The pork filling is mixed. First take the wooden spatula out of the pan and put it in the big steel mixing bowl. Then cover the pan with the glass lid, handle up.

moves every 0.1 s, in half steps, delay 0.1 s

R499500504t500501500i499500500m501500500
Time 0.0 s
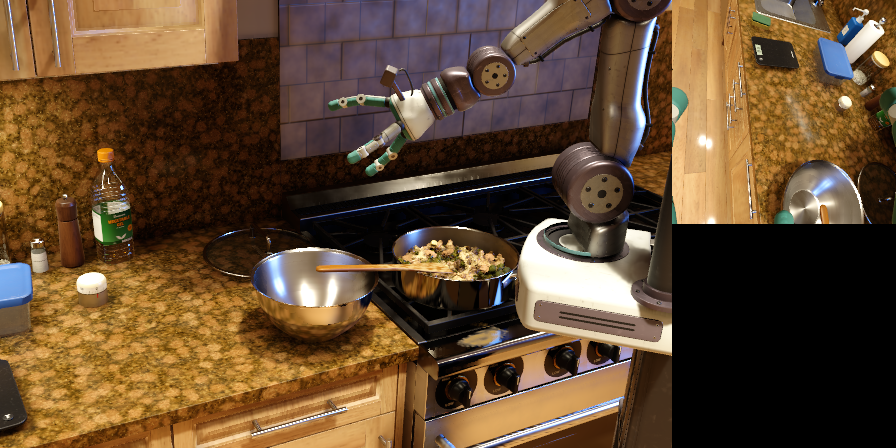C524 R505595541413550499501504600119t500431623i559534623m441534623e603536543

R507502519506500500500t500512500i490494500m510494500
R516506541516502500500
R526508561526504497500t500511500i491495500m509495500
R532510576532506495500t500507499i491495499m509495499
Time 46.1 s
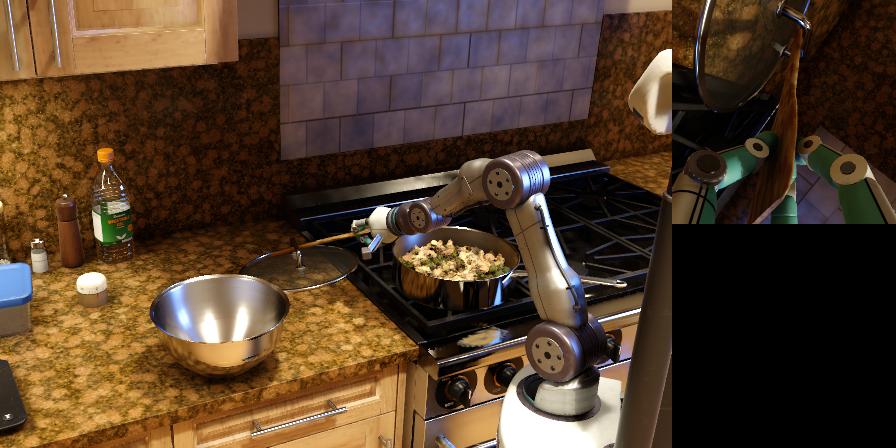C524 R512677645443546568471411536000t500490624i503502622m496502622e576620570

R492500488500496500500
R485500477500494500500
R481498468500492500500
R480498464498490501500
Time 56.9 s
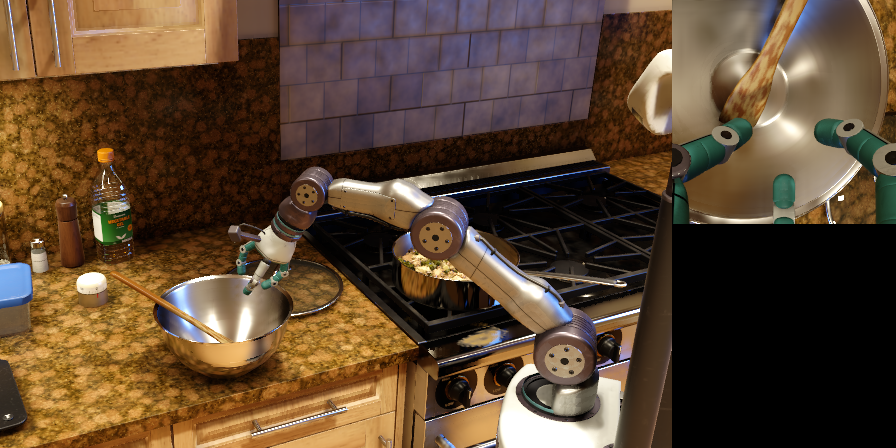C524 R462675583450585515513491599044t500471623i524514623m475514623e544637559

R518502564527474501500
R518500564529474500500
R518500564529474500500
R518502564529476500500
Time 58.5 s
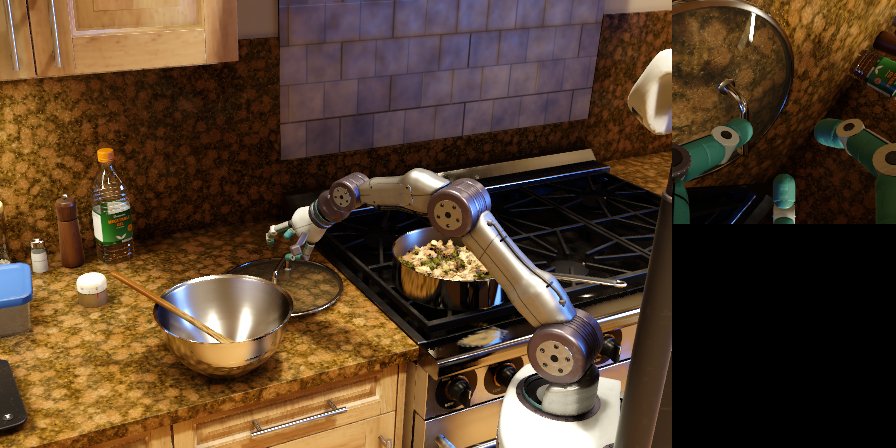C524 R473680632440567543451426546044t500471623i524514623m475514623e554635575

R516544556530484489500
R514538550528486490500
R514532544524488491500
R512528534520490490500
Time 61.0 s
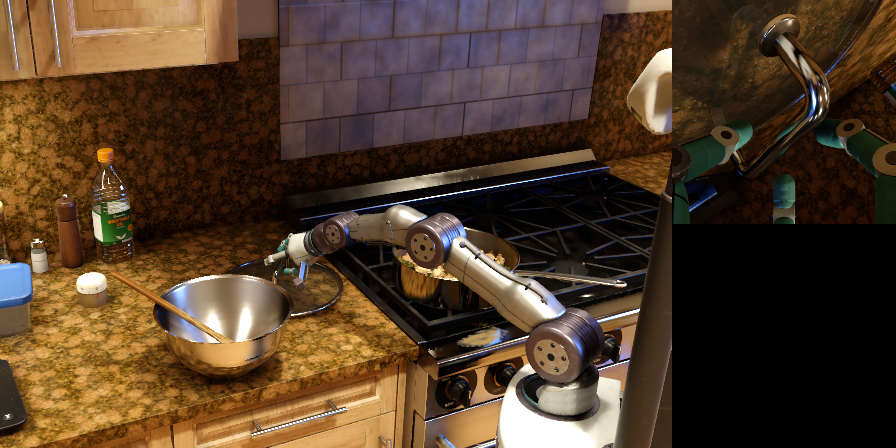C524 R468701655438558553439422514044t500471623i524514623m475514623e546658588

hold
hold
R502498501t500506500i496498500m505497500
hold
Rt500506500i496498500
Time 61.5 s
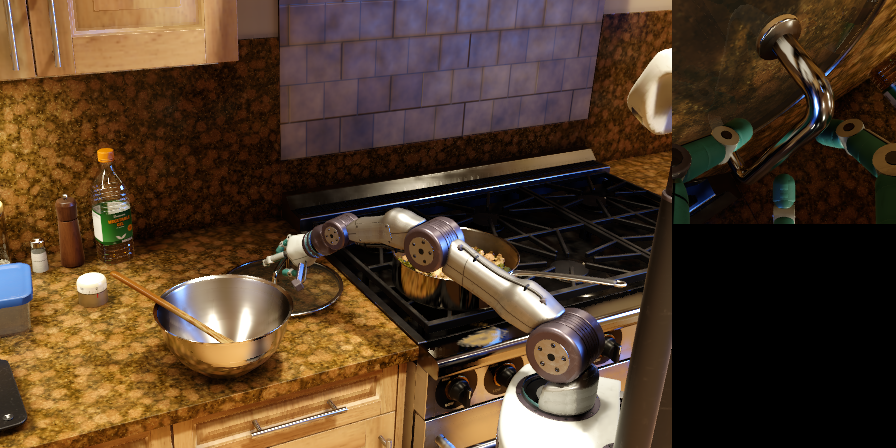C524 R468702656438557554439422514042t500472623i524514623m476514623e546659588

Rt500506500i496498500m505497500
Rt500506500i496498500m505497500
Rt500506500i496498500m505497500
Rt500506500i496498500m505497500
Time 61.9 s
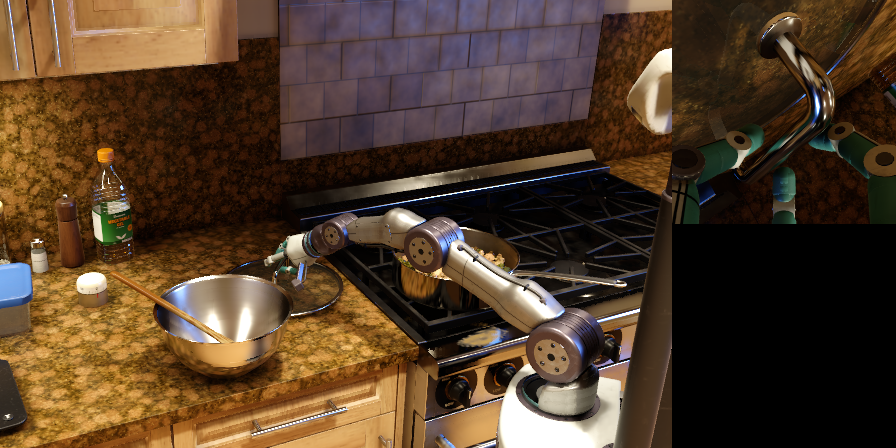C524 R468702656438557554439422514029t500480623i519511623m482510623e546659588

Rt500506500i496498500m505497500
Rt500506500i496498500m505497500
Rt500500499i496498500m505497499
Ri496498500m505497500
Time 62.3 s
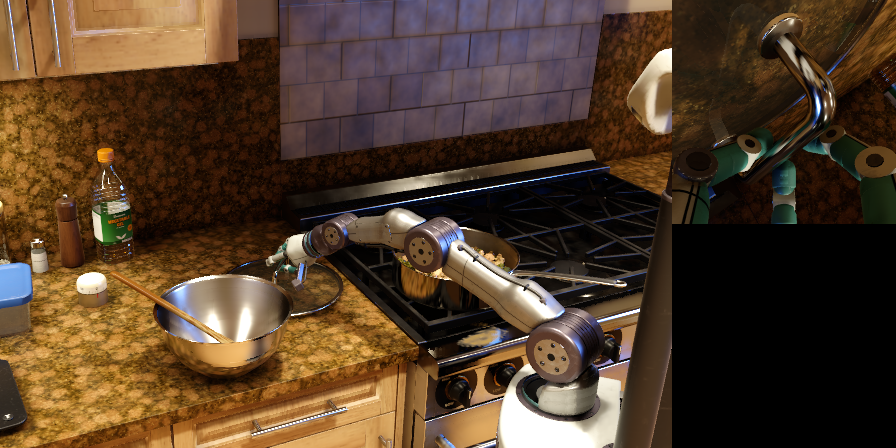C524 R468702656438557554439422514018t500485624i515509623m487507624e546659588

Rt500499499i496498500m505497500
Ri496498500
Ri496498500m505497500
Ri496497500m505497500
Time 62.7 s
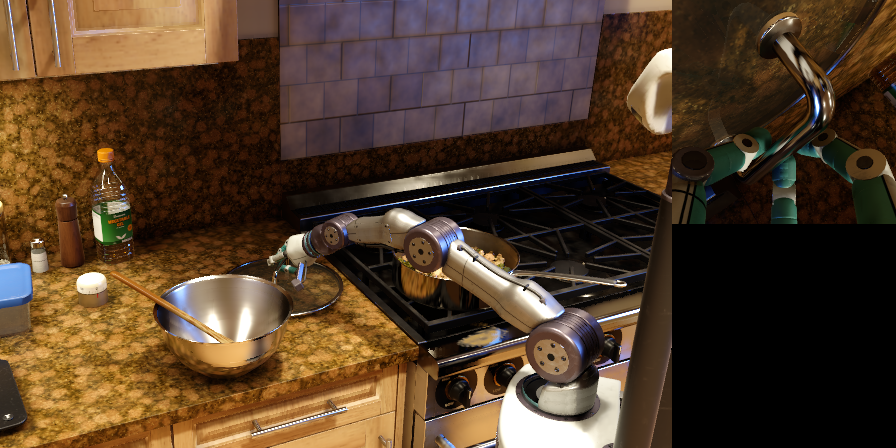C524 R468702656438557554439422514011t500484623i511506623m493504624e546659588

Ri496497500
Ri495497500
Ri495497500m502499499
Rt500505498i494497497m507496496
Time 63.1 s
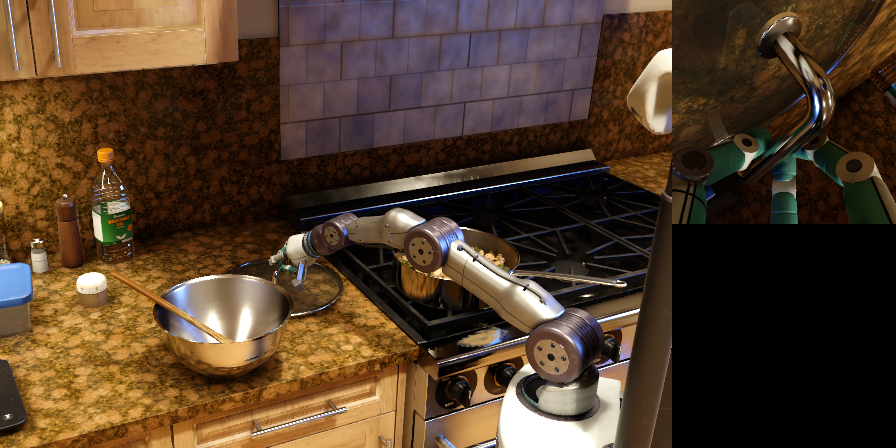C524 R468702656438557554439422514006t500484624i507504624m496502624e546659588

Rt500513494i486492489m516491488
Ri486492489m517490488
hold
R502492499t500511495i486492490m517490488
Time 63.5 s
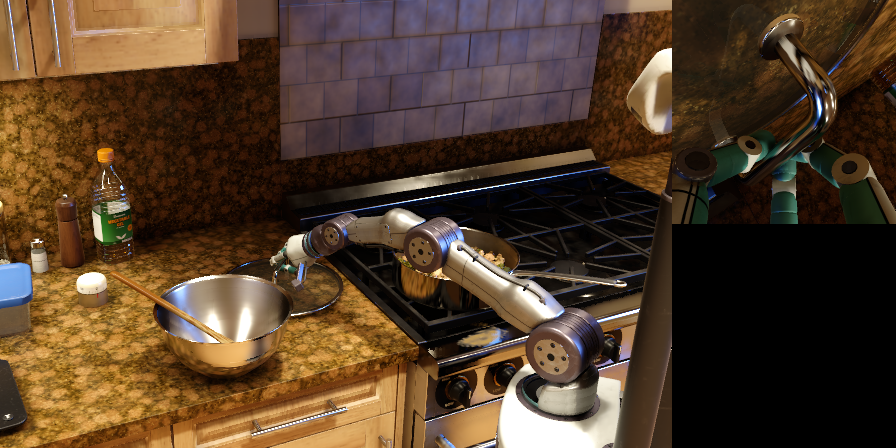C524 R468702656438558554439422514001t500487622i505503623m497502624e546659588

R504480505500502500500i485492489m518490487
R505462511t500513493i484491488m519489485
R511446511t500515491i481489485m522487482
R514434506501502502500t500517490i479488483m523487480
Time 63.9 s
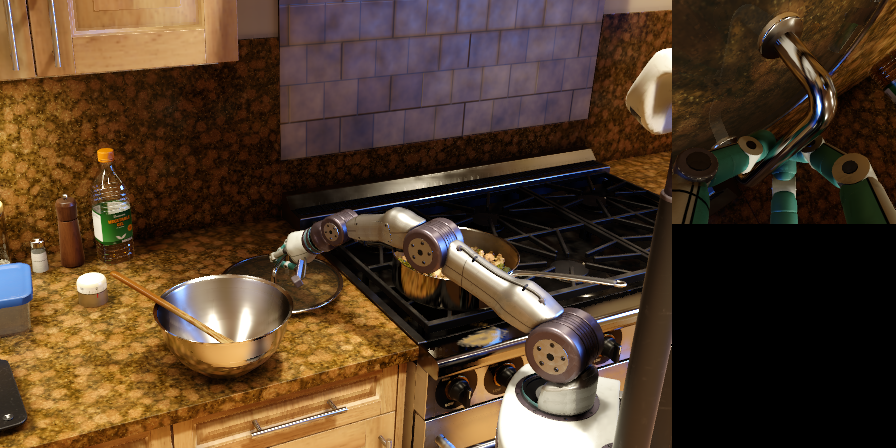C524 R468699657439558554439422514001t500487623i505503622m497502624e546660589

R518426499t500518489i477487480m525485477
R521422492501502502500t500520488i475486477m527484473
R523416487502500501500t500520487i474485475m529483471
R527410486503500503500
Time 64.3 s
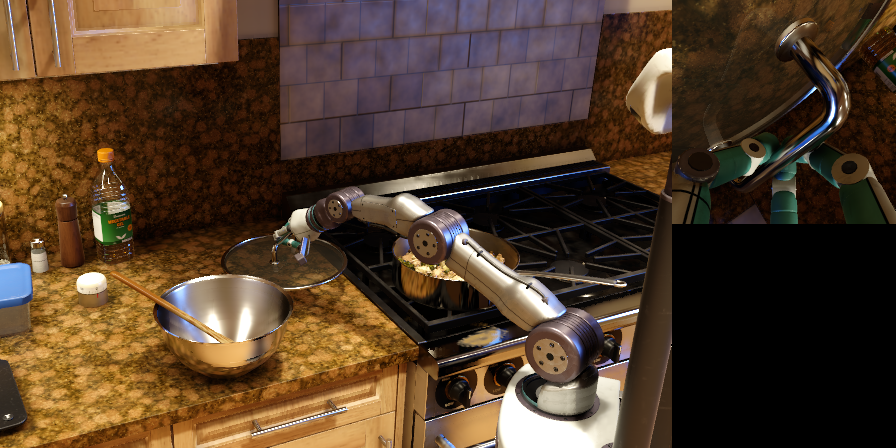C524 R470686657439557555440421515000t500490621i504503622m498501623e549654588

R539408485502502501500i474485475
R556418486500504500500
R578442489498508499500
R595468492495512497500
